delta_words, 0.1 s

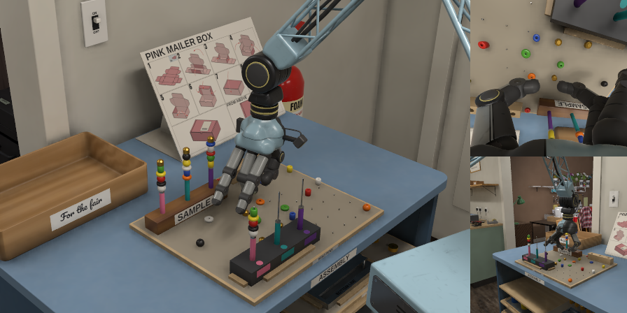R 63 835 1360, -3 100 -6, -55 -7 -83, 30, tips 0 -28 158, 30 125 157, 0 25 160, -30 124 157. Camera 919, 1 49 87, 100 -1 0

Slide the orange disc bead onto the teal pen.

R right 3 down 32 away 33 ccw 15 open 1t500500500i500500500m500500500r500500500
